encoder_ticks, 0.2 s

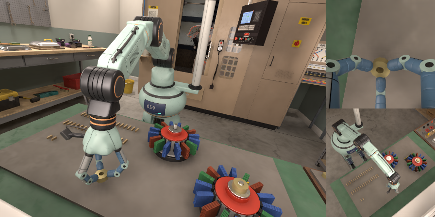R joints -8 56 52 -1 57 -161, 669 96 847, 10 2 -99, -98 19 -10, 27, tips 0 -23 132, 19 10 132, -17 10 132. Torso joints 253. Base. Camera 939 325 1208, -88 -26 -40, -33 94 11
1958,2689,2637,2034,2699,218,27,0,-23,132,19,10,132,-17,10,132,253,0,0,2048

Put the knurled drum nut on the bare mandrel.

1930,2587,2813,2032,2628,202,13,0,-5,120,-6,-3,112,6,-4,113,253,0,0,2048
